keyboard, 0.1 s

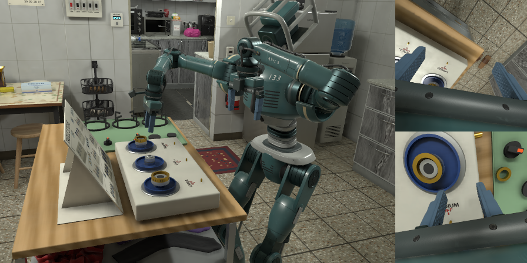R -181 498 1359, -13 99 -5, -37 0 93, 49. L 166 336 1103, 0 100 0, 62 0 -79, 110. Base. Camera 632, 1 35 94, 100 -4 0

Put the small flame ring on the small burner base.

R> a5 f10 w25 e1 l1
